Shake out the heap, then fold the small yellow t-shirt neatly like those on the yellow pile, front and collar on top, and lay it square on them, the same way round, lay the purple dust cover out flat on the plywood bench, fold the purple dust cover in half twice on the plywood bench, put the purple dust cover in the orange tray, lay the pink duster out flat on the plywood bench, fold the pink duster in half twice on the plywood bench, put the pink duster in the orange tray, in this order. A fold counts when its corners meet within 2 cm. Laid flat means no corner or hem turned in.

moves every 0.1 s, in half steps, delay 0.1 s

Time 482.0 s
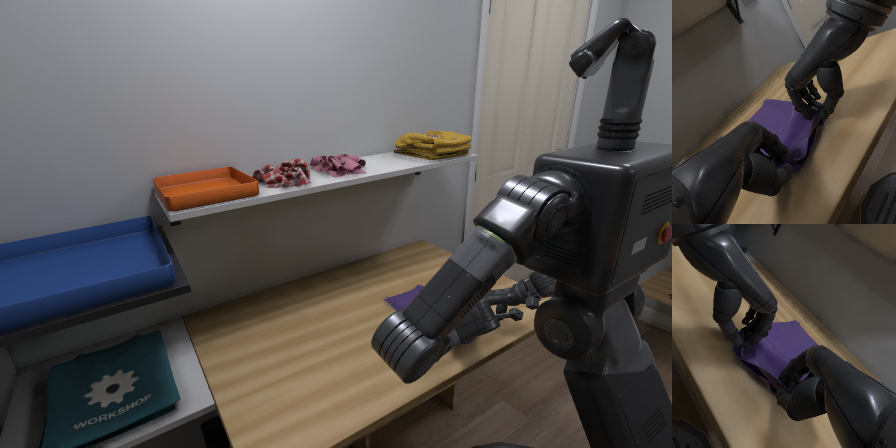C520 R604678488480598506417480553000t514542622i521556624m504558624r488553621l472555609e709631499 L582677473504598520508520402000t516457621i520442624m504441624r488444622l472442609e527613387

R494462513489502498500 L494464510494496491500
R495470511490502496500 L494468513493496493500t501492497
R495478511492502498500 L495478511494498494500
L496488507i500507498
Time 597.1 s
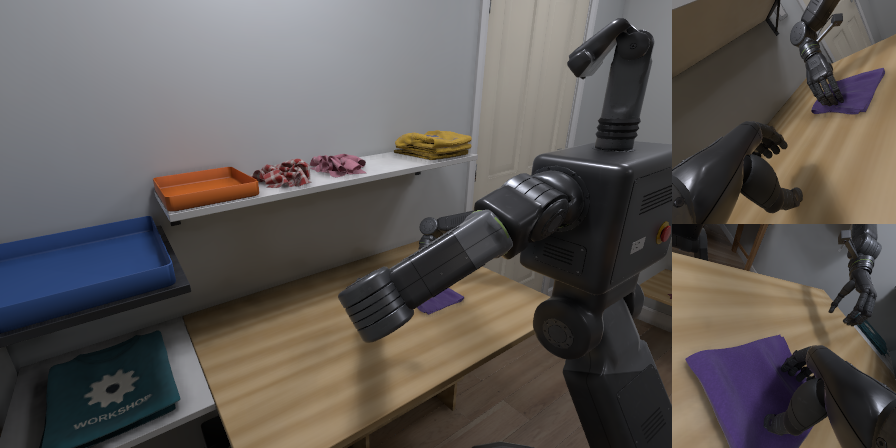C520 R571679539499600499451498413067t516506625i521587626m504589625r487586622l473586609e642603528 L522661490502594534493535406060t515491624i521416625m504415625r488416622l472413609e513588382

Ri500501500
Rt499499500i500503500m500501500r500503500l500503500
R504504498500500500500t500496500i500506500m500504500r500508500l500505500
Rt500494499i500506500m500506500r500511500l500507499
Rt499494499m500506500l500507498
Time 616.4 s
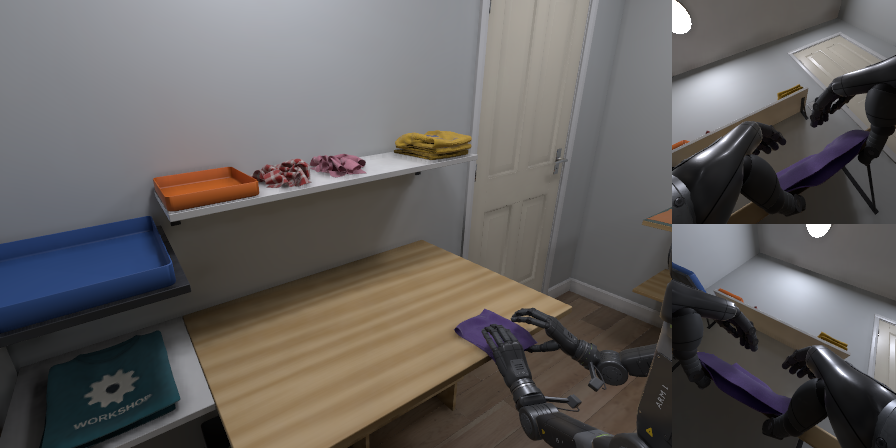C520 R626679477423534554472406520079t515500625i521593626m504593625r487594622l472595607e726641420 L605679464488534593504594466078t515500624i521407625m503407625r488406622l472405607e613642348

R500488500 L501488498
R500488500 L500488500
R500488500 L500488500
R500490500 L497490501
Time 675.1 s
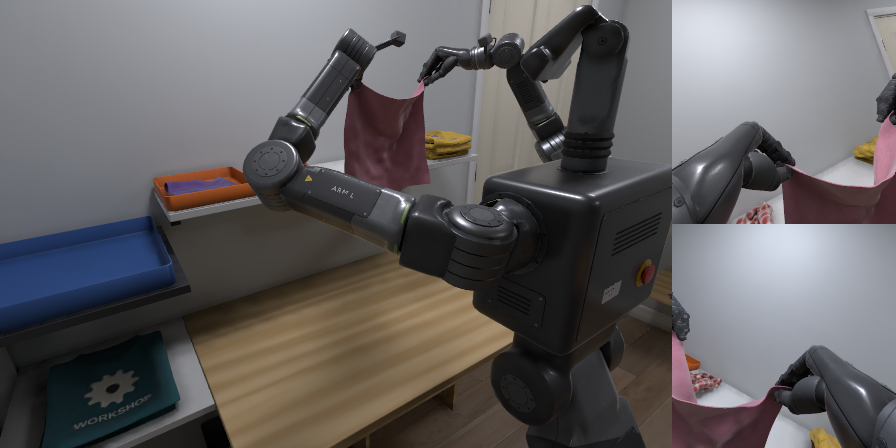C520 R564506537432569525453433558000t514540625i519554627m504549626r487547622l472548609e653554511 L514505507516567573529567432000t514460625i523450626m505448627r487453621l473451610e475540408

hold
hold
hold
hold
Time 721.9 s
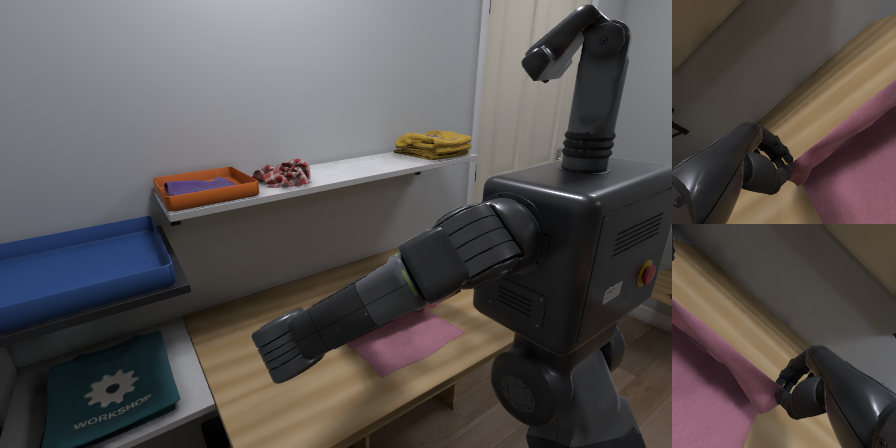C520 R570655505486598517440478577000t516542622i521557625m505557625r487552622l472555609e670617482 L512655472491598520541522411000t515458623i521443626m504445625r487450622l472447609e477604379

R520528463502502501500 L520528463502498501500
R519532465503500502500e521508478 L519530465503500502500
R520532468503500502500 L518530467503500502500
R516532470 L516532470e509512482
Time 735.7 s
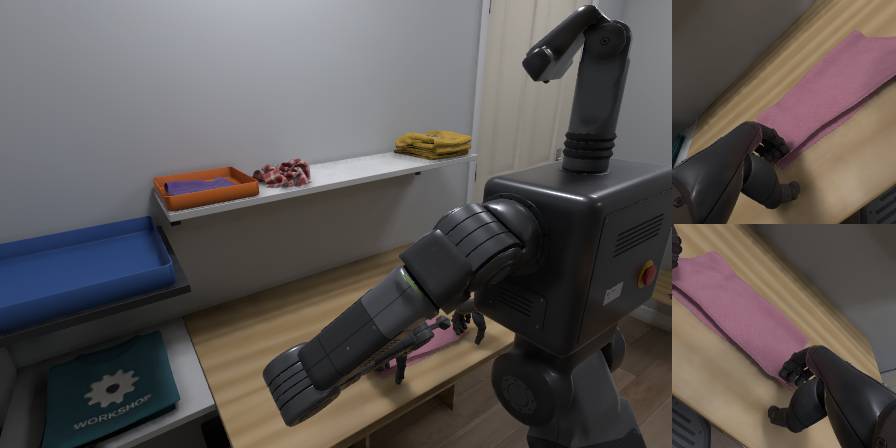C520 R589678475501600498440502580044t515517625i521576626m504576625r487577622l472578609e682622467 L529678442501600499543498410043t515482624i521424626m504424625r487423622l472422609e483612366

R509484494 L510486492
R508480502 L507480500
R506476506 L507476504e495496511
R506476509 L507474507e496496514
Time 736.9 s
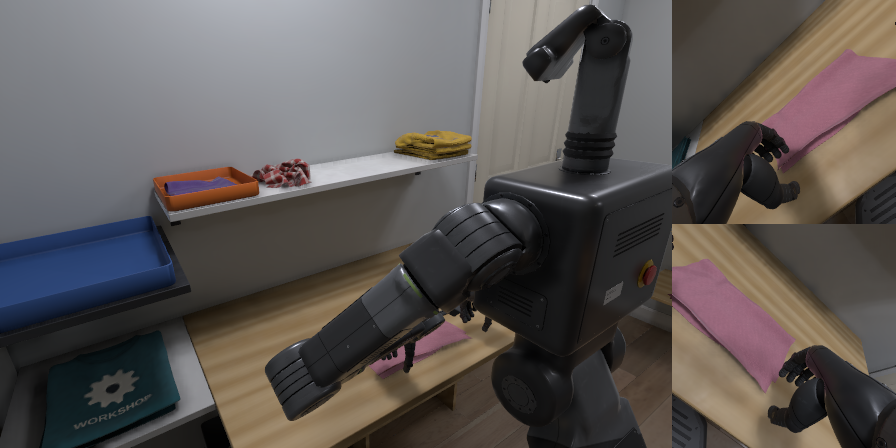C520 R593669478501600498440502580044t515517625i521576626m504576625r487577622l472578609e686616470 L533669442501600498543498410043t515482624i521424626m504424625r487423622l472422609e483613369

hold
R498494511498492499500 L502496504500506500500t500495500i500505500m500505500r500505500l500504500
R496490521498482499500 L507494507499514502500t501494500i500503500m500501500
R495486535498472499500 L514492511499522502500t500497500m500502500r500502500l500501500
R493484542498466499500 L519490514497526501500t500497500i500502500m500501500r500502500l501502500
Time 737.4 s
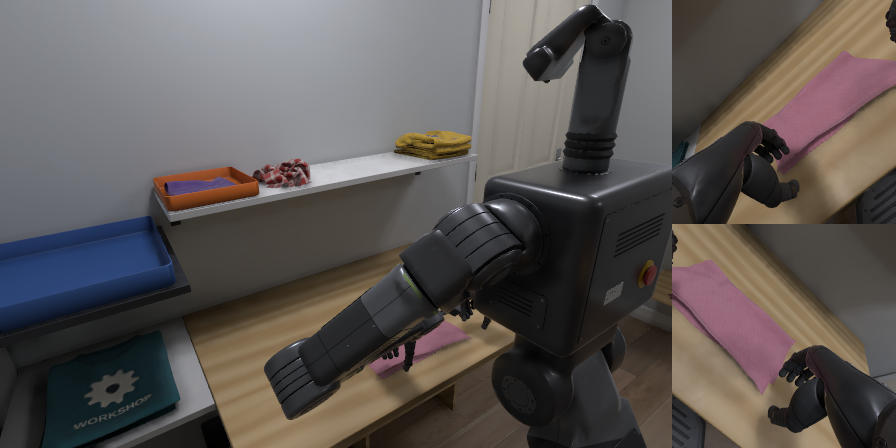C520 R593668480502600498436503577044t515517625i521576626m504576625r487577622l472578609e687614472 L534668442500600498539498408037t515479625i521427626m504427625r487427622l472425609e482612370

R492482544498464499500 L523488516497528501500t500492498i500505499m500504499r500501500
R491484541499464497500 L525490517497530501500t500499500i500501500m500501500
R490486539499464497500 L525492517497530501500t500502500m500501500
R488486539498464499500 L526492518498530499500e494488534
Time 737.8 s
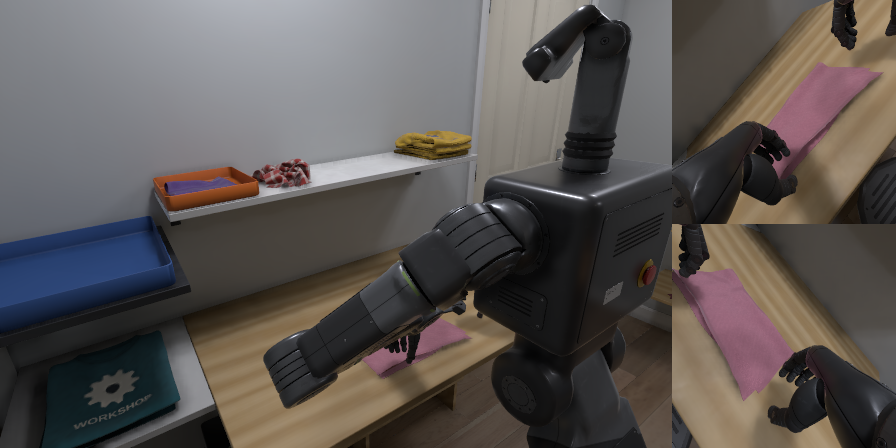C520 R592665488504600498419504559044t515517625i521576626m504576625r487577622l472578609e688606480 L538666445499600496520497402029t515473624i521431625m504429625r487428622l473426609e481611374

R487488537497464498500 L528492519498528499500
R488490535497464498500e486466534 L528494519496528500500
R487494532498464499500 L530496520496530500500
R484496530500464500500 L530498520497530501500
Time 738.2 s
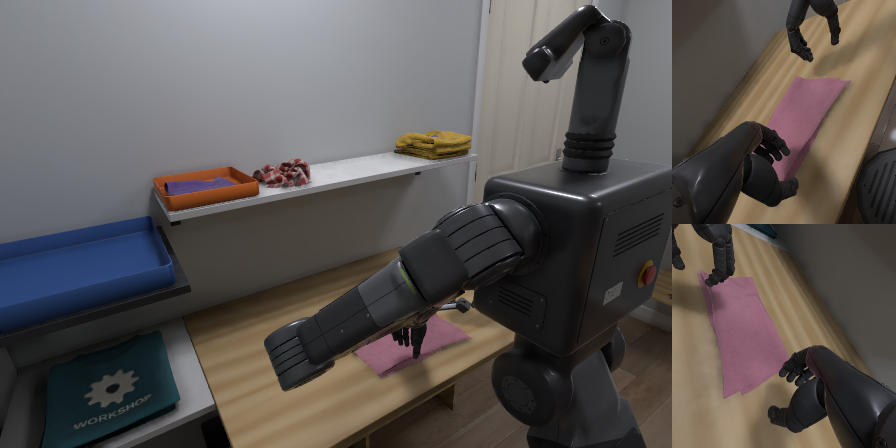C520 R589663496506600497407507536044t515517625i521576626m504576625r487577622l472578609e686599487 L544665449498600495500495400034t515477624i521429626m504428625r487428622l473426609e481609381

R482498526499464497500 L533498523499532502500
R481498528499464497500 L532498524498534503500
R480500530501464498500 L534498525498534503500
R478502529501462498500 L535500526496534502500
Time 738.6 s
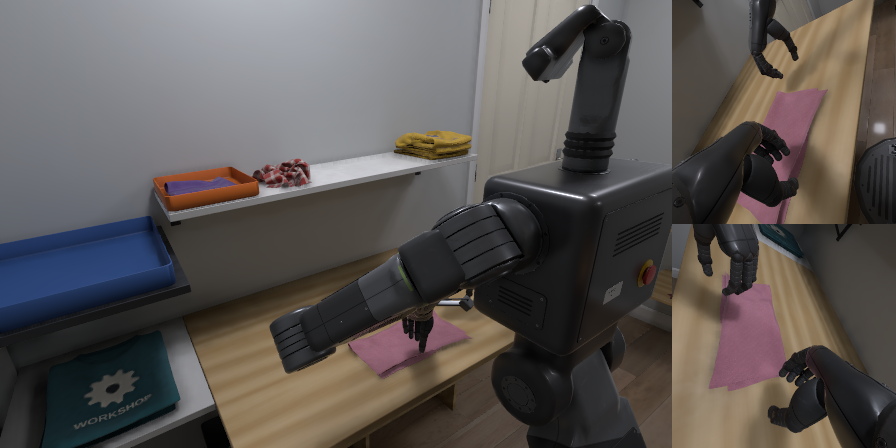C520 R586663502508600499401508511044t515517625i521576626m504576625r487577622l472578609e682596492 L551665454495600493477492403034t515477624i521429626m504428625r487428622l473426609e482608389

R477502526501462498500 L537500527497534501500
R478502524501462498500 L539502528499536502500
R480504521501464498500 L541502529498536503500
R481504516501464498500 L541502532498534503500e521482565
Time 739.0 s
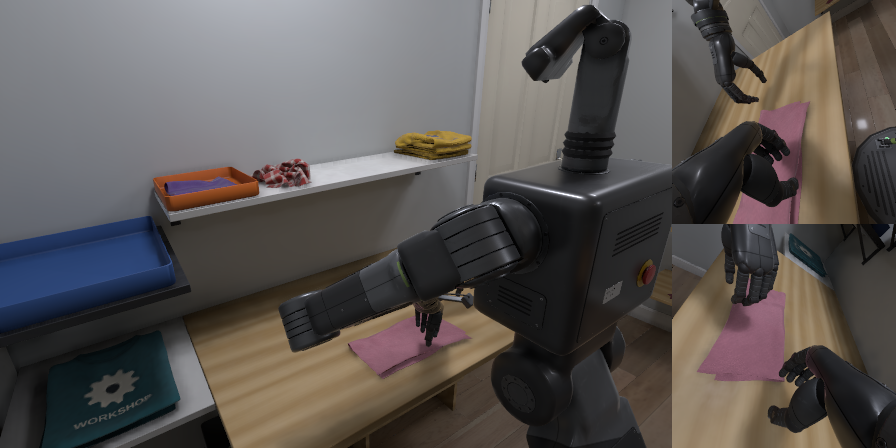C520 R582664508509600501402509485044t515517625i521576626m504576625r487577622l472578609e674596496 L558666460491599493454490412034t515477624i521429626m504428625r487428622l473426609e484607400

R482506510500464500500 L544504536498534503500
R485506505500464500500 L545504537499534502500
R489510498501466498500 L549510542499534502500
R491514495502470497500 L551516547499532502500
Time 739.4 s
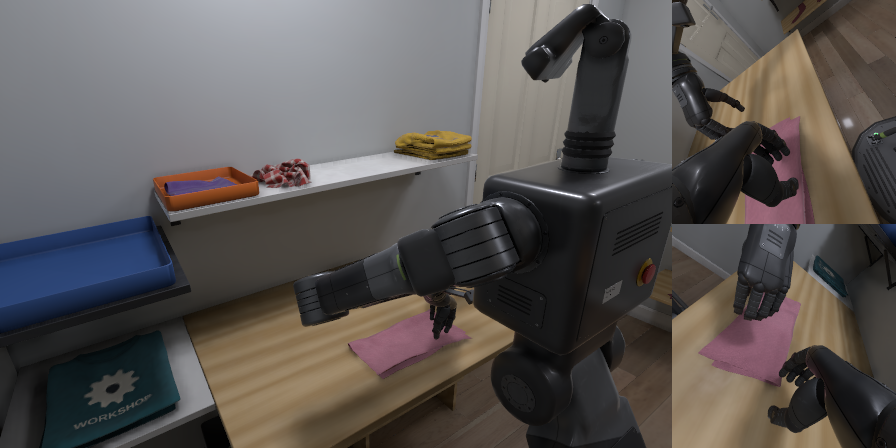C520 R578665511509600503409510460044t515517625i521576626m504576625r487577622l472578609e666597499 L567667468487599494434487426034t515477624i521429626m504428625r487428622l473426609e490603413

R490522489502472497500 L555526559499532502500
R488528488501474498500 L555534564499528502500
R489524487501480498500 L546532556500522500500
R493518489501486498500 L532524540500516500500
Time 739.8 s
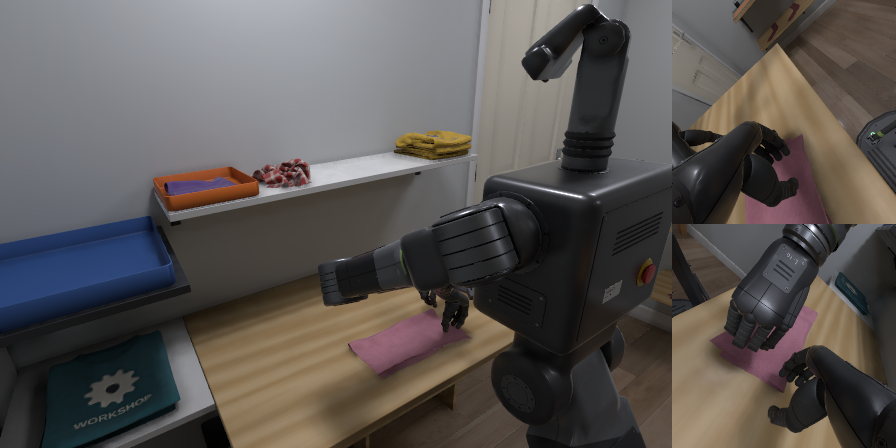C520 R576670510510599506419512442044t515517625i521576626m504576625r487577622l472578609e660600499 L578672480484599496419485443034t515477624i521429626m504428625r487428622l473426609e502602427

R495508492 L514512520
L504502505503504499500
hold
hold
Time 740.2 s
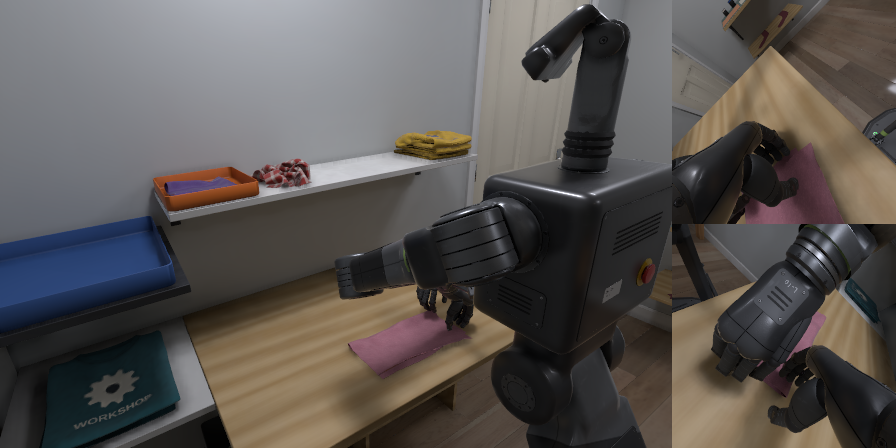C520 R575672509510599507423512437044t515517625i521576626m504576625r487577622l472578609e657601499 L582676485484599497415485449034t515477624i521429626m504428625r487428622l473426609e509603431

R501498498500498500500
R501498498
hold
hold
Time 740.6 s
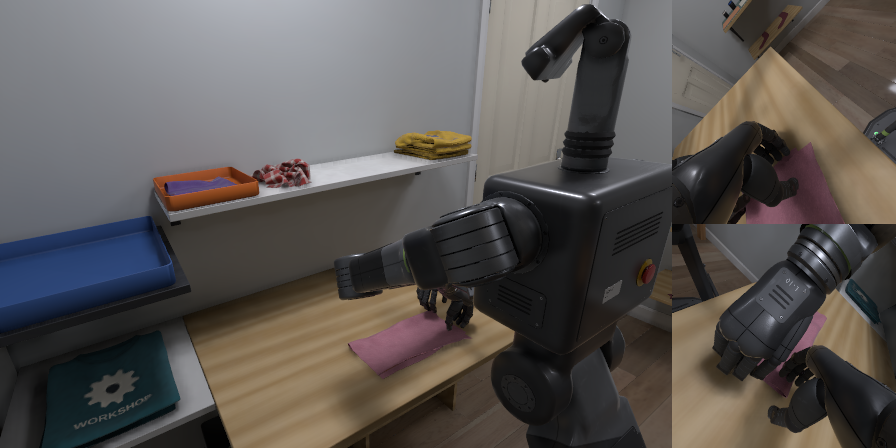C520 R575673509510599507423512437044t515517625i521576626m504576625r487577622l472578609e657601499 L582676485484599497415485449034t515477624i521429626m504428625r487428622l473426609e508603431

hold
hold
R498496496 L499498495
hold
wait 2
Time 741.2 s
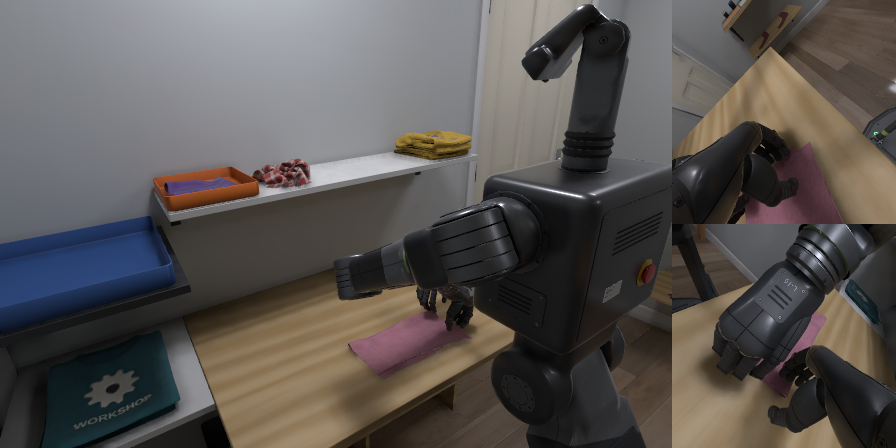C520 R575672508510599507423512437044t515517625i521576626m504576625r487577622l472578609e657601499 L582676485484599497415485449034t515477624i521429626m504428625r487428622l473426609e508603431

hold
L501504498
L503510499
L503514499
L501512498500500500500
L499508497
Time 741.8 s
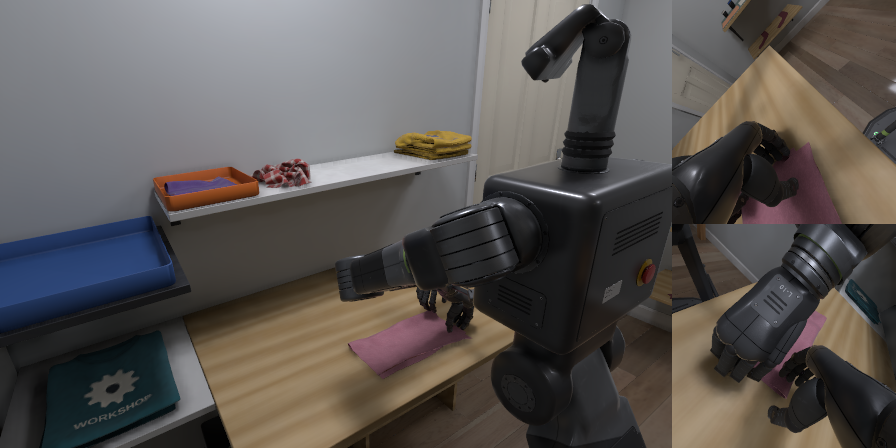C520 R575672508510599507423512437044t515517625i521576626m504576625r487577622l472578609e657601499 L582678485484599497415485449034t515477624i521429626m504428625r487428622l473426609e509604431

L499506497
hold
R499498497 L498504496
hold
Li500497500
hold
L498502496i500496501
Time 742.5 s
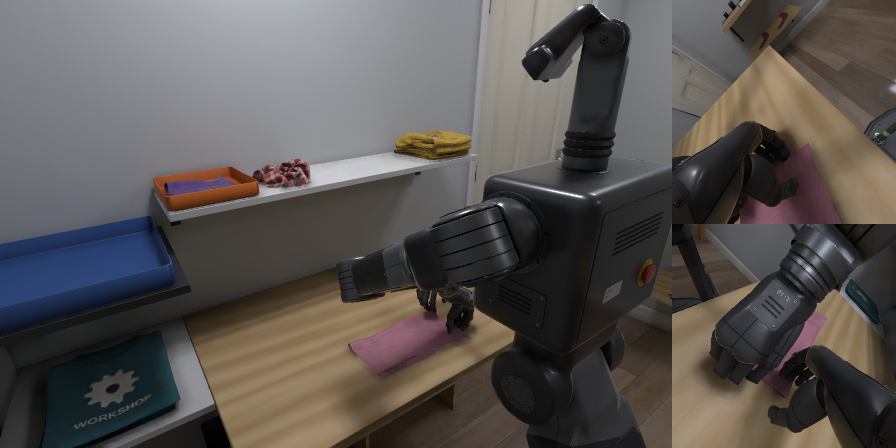C520 R575672508510599507423512437044t515517625i521576626m504576625r487577622l472578609e657601499 L583679485485599497415486449033t515477624i521430625m504428625r487428622l473426609e510604431

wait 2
L498502496i500496501
R501500498
R499508497
R499516497 Li500496501
R498520499
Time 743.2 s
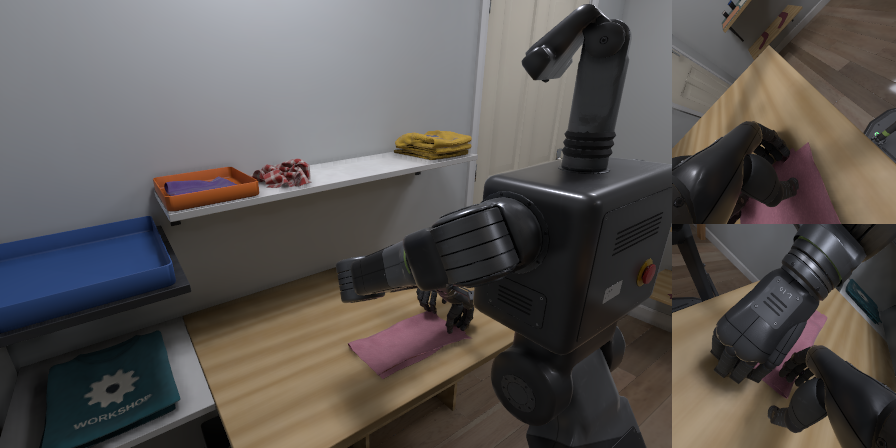C520 R575674508510599507423512437044t515517625i521576626m504576625r487577622l472578609e657601499 L583678485485599497415485449033t515477624i521430625m504428625r487428622l473426609e509604431

R497516501 Li500495501
R497510501
R498504499 Li501495501
hold
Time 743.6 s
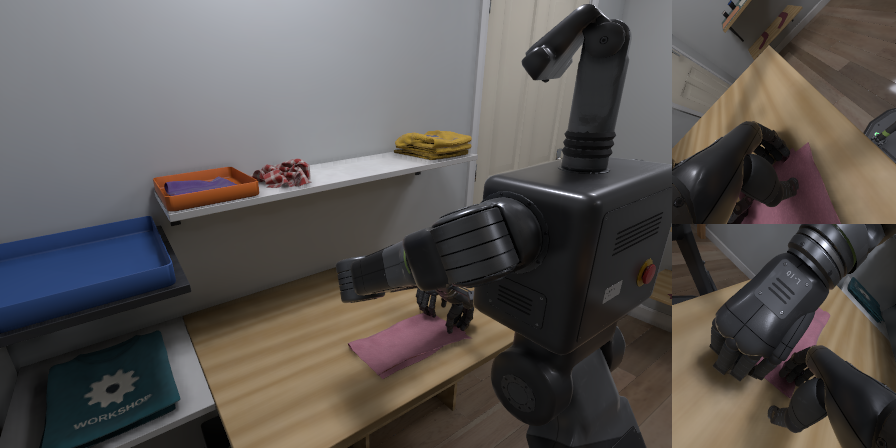C520 R575677509510599507423512437044t515517625i521576626m504576625r487577622l472578609e655603498 L583678485485599497415485449034t515477624i521430625m504428625r487428622l473426609e509604431

R499500497
hold
L499502495
Li500494500
hold
L499502497
Li500496501
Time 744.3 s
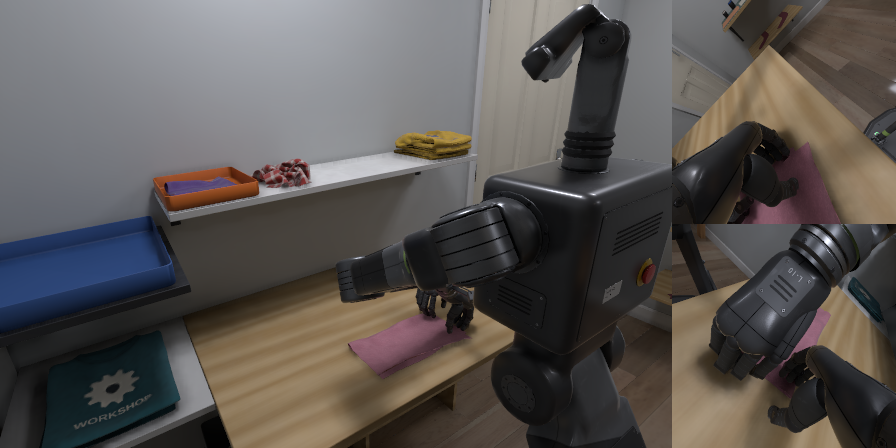C520 R575677509510599507423512437044t515517625i521576626m504576625r487577622l472578609e655603498 L583678485484599497415485449034t515477624i521428625m504428625r487428622l473426609e509604431

R499500497
hold
R499502497
R500502500
R499502502 Li500497501
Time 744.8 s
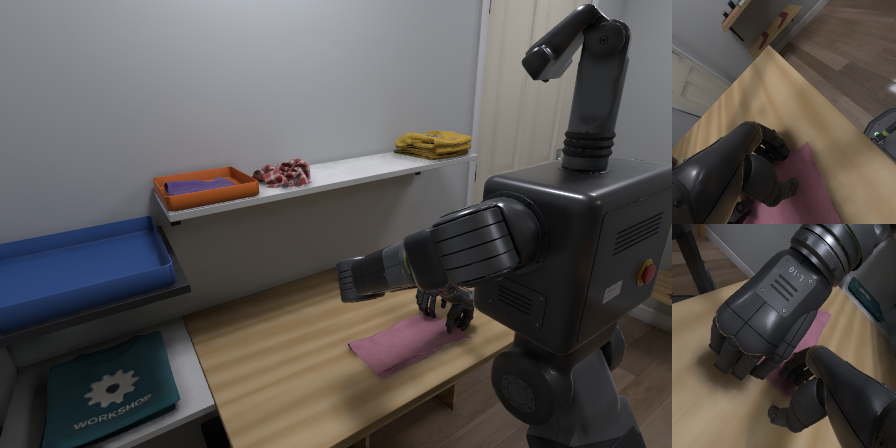C520 R575678508510599507423512437044t515517625i521576626m504576625r487577622l472578609e655604498 L583678485485599497415485449034t515477624i521428625m504428625r487428622l473426609e509604431

R497500505
R496500507
R493500507
R493500507
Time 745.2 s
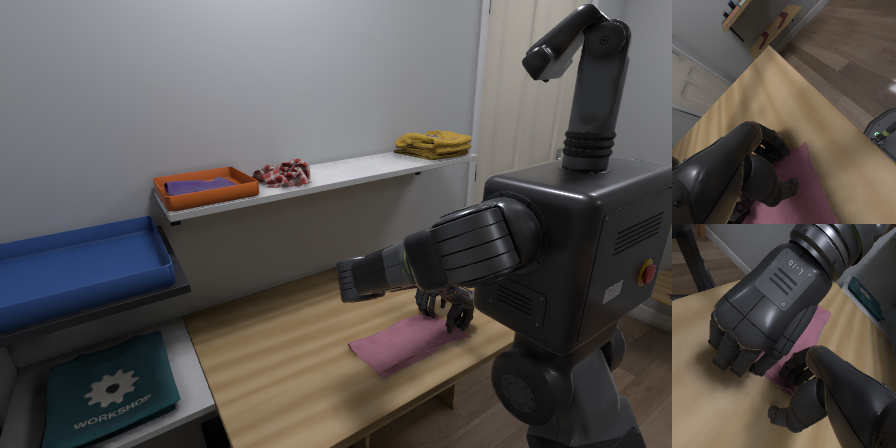C520 R575678510510599507424512437044t515517625i521576625m504576625r487577622l472578609e654604498 L583678485485599497415485449034t515477624i521428626m504428625r487428622l473426609e509604431

R496498507
R496498507 Li501497500
R495500509
R495500509i499500500
